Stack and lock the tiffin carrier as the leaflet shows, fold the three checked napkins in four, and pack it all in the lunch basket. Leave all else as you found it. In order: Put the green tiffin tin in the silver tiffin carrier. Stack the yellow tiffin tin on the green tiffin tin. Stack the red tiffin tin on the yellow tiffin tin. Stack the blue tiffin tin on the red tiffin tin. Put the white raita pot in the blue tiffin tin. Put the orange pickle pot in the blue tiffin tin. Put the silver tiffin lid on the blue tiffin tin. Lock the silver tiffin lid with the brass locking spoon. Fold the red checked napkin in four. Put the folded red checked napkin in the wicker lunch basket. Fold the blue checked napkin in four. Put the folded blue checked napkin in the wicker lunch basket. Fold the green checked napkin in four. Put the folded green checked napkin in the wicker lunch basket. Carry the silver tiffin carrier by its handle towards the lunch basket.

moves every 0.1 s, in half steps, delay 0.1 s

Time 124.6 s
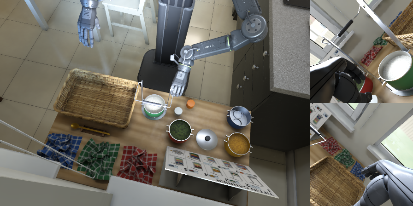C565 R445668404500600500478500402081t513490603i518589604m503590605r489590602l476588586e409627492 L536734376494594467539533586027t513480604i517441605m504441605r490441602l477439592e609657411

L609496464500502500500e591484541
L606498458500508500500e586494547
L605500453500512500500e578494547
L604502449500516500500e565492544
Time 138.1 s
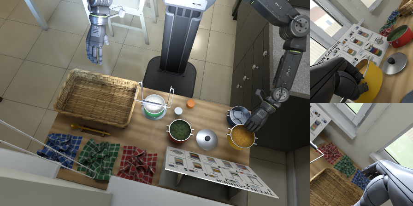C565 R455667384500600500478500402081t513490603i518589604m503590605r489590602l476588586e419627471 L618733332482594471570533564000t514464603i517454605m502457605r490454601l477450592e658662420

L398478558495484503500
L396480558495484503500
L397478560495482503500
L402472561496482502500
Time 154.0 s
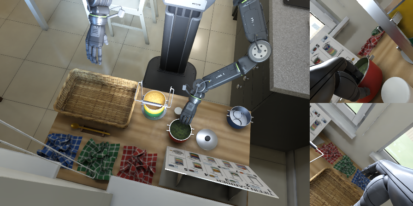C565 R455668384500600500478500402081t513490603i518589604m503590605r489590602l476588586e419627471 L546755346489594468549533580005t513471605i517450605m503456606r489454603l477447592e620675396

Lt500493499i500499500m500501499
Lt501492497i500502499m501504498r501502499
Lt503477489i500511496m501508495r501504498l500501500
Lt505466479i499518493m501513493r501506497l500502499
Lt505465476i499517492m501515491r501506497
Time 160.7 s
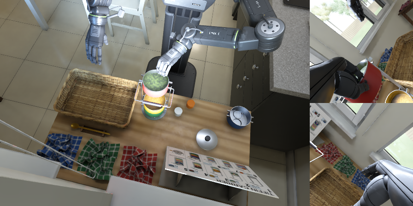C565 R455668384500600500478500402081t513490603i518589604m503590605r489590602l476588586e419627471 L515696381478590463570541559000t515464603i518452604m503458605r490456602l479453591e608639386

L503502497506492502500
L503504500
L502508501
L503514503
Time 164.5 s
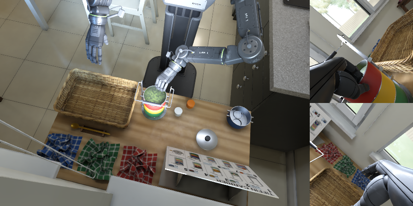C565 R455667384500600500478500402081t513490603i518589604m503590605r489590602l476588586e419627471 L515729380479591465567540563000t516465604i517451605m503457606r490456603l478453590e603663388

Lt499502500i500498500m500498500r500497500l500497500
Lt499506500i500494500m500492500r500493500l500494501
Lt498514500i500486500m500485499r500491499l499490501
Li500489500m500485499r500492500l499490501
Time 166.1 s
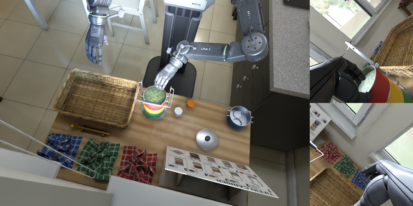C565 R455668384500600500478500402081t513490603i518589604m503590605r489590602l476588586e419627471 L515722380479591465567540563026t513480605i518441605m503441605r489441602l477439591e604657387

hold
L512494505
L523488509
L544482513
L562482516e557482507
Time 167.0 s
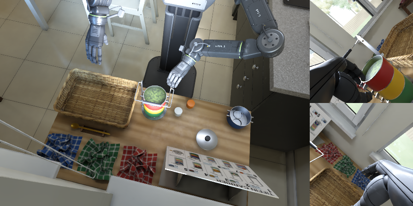C565 R455668384500600500478500402081t513490603i518589604m503590605r489590602l476588586e419627471 L532719381479591464567540563026t513480605i518441605m503441605r489441602l477439591e619654389

L626516484e639510581
L628516485
L625518485
L625520485501498498500e602492599
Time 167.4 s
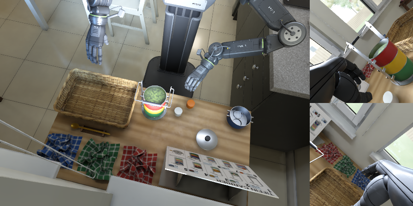C565 R455667384500600500478500402081t513490603i518589604m503590605r489590602l476588586e419627471 L554722379479591464567540563026t513480605i518441605m503441605r489441602l477439591e643655402

L624522484504490498500e585492595
L624524484507482498500e567488585
L622526483507478498500e555482575
L620528481507476498500e542482565
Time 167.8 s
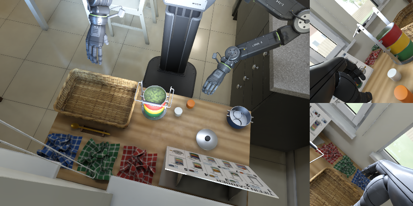C565 R455667384500600500478500402081t513490603i518589604m503590605r489590602l476588586e419627471 L576726376481592466563538568026t513480605i518441605m503441605r489441602l477439591e659653419

L620528481508474496500
L620528481508474496500
L619530483508474496500
L619530483508474496500
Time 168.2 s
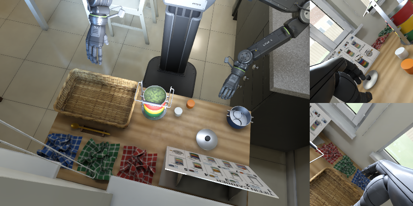C565 R455667384500600500478500402081t513490603i518589604m503590605r489590602l476588586e419627471 L597731372488594468552534578026t513480605i518441605m503441605r489441602l477439591e666650430

L619532483508474496500
L615532482508476496500
L595538486505482497500
L573542488
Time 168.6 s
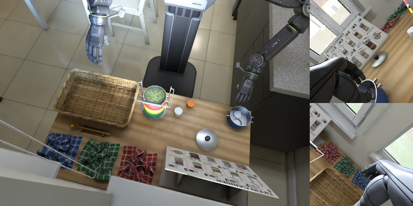C565 R455667384500600500478500402081t513490603i518589604m503590605r489590602l476588586e419627471 L618737369494596471541529587026t513480605i518441605m503441605r489441602l477439591e669649437

L548540493
L529532496500498500500
L516520500
hold
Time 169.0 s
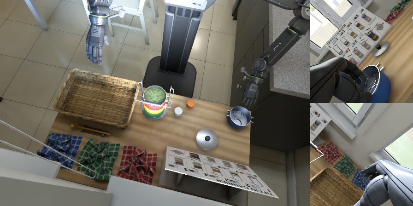C565 R455667384500600500478500402081t513490603i518589604m503590605r489590602l476588586e419627471 L626744368495596472538528588026t513480605i518441605m503441605r489441602l477439591e668650435

hold
hold
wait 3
L497500500
hold
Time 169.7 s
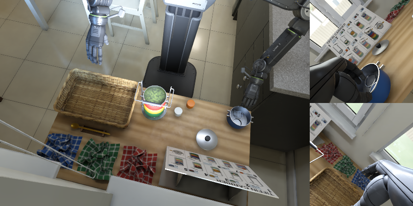C565 R455667384500600500478500402081t513490603i518589604m503590605r489590602l476588586e419627471 L626745368495596472538528588026t513480605i518441605m503441605r489441602l477439591e668650435

hold
L499498502
hold
hold
L502506501
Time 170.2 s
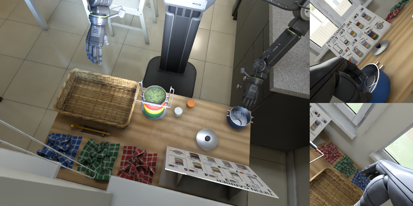C565 R455667384500600500478500402081t513490603i518589604m503590605r489590602l476588586e419627471 L626745368495596472538528588026t513480605i518441605m503441605r489441602l477439591e668651435

L502514501500502500500
L501524498
L501532498500504500500
L503536500
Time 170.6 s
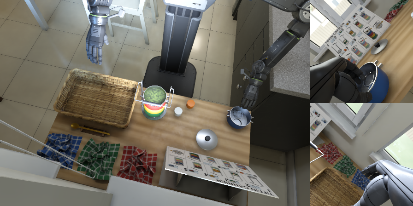C565 R455667384500600500478500402081t513490603i518589604m503590605r489590602l476588586e419627471 L626748367494596472539528588026t513480605i518441605m503441605r489441602l477439591e667652434

L503536500500504500500
L503532500
L503524500498502499500
L502514501
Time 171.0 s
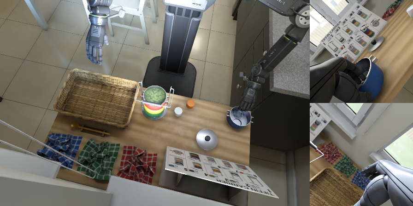C565 R455667384500600500478500402081t513490603i518589604m503590605r489590602l476588586e419627471 L627754367494596472541528587026t513480605i518441605m503441605r489441602l477439591e665655430

hold
hold
Lt500496500i500502500m500502500r500503500l500503500
Lt500494500i500505500m500504500r500505500l500505500
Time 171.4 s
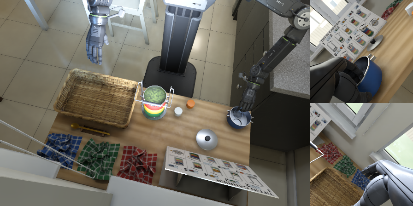C565 R455667384500600500478500402081t513490603i518589604m503590605r489590602l476588586e419627471 L627755367494596471541528587026t513480605i518441605m503441605r489441602l477439591e664656429

Lm500504500r500505500l500505500
Lt500494500i500505500m500505500r500505500l500505500
Lt500494500i500505500m500505500r500505500l500505500
Lt500495500i500505500m500505500r500505500l500505500
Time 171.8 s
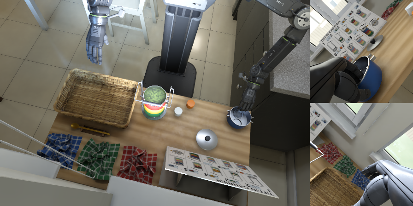C565 R455667384500600500478500402081t513490603i518589604m503590605r489590602l476588586e419627471 L627755367494596471541528587011t513472605i518448605m503448605r489448602l477446591e664656429

Lt500494500i500505500m500505500r500505500l500504500
Lt500494500i500506500m500505500r500505500l500504500
Lt500494500i500506500m500505500r500506500l500504500
Lt500499499i500501499m500505500r500505500l500505500
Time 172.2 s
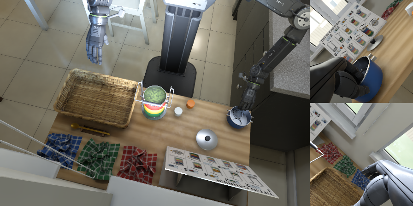C565 R455667384500600500478500402081t513490603i518589604m503590605r489590602l476588586e419627471 L627755367494596471541528587002t513468605i518452606m503453605r489453603l477450592e664656429

Lt500495499i500504499m501500500r501501499l500506500
Lt502479492i499511496m501503498r501503499l500506500
Lt504465481i499519492m501506496r501504498l500504500
Lt506458471i498525486m500509494r501505498l501502499
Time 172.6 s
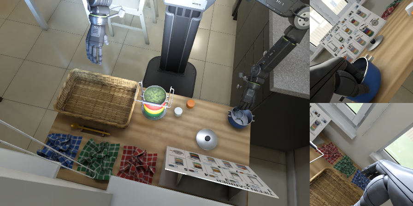C565 R455667384500600500478500402081t513490603i518589604m503590605r489590602l476588586e419627471 L627755367494596471541528587000t514466605i517452606m504456604r490456602l476455592e664656429

Lt505460473i499526486r501505498l501503499
Lt503463475i500528485m501509495
Ll500501500
Lt500464475
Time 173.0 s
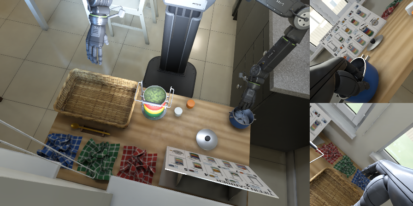C565 R455667384500600500478500402081t513490603i518589604m503590605r489590602l476588586e419627471 L627755367494596471541528587000t517462604i517452606m503457604r490459601l477458591e664656429

hold
hold
L499496502t498464475
L499490502
L499482502
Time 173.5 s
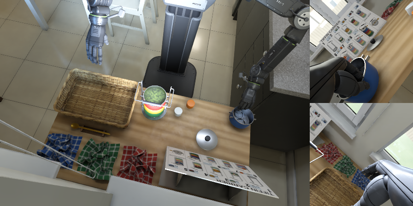C565 R455667384500600500478500402081t513490603i518589604m503590605r489590602l476588586e419627471 L627755367494596472541528587000t517462604i517452606m505457604r490459601l478458591e664656429

L499474502
L497470500t497464476l501501500
L494466500500502500500
L487464500
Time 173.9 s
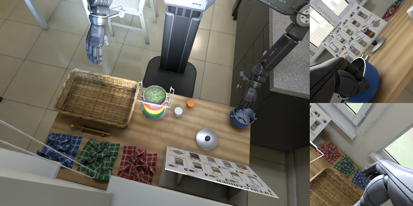C565 R455667384500600500478500402081t513490603i518589604m503590605r489590602l476588586e419627471 L627751367494596472541528587000t517462604i517452606m505457604r490459602l478458592e666654431

L480460499
L474458497t496464475r500504498
L471460497
L476464498
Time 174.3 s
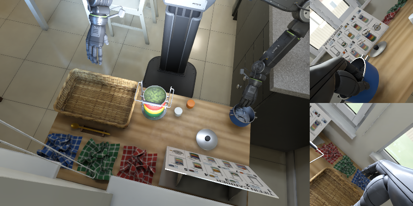C565 R455667384500600500478500402081t513490603i518589604m503590605r489590602l476588586e419627471 L623744366494596472542528587000t517462604i517452606m505457604r490459602l478458592e667651434

L482472500
L489482501t495464476m499508496
hold
hold
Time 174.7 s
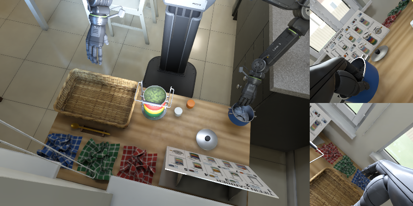C565 R455667384500600500478500402081t513490603i518589604m503590605r489590602l476588586e419627471 L620740366494596472542528587000t517462604i517452606m503457604r490459602l478458592e668650435

hold
L482488503t494464475r501505498
L461478503
L431464504
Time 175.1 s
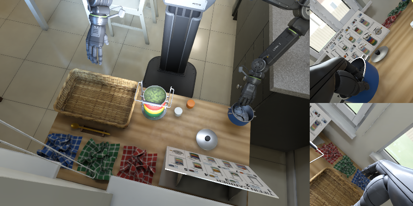C565 R455667384500600500478500402081t513490603i518589604m503590605r489590602l476588586e419627471 L619739366494596472542528587000t516462604i517452606m502457604r490459602l478458592e668650435

L411454506
L400446507
L397442507e481498458
L398436506
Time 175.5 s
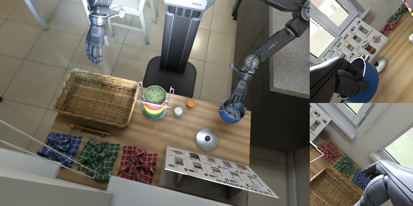C565 R455667384500600500478500402081t513490603i518589604m503590605r489590602l476588586e419627471 L604732366494596472542528587000t516462604i517452606m502457604r490459602l478458592e667650432

L404430505
L408422506501504498500
L414416506504506495500
L420410505505510494500
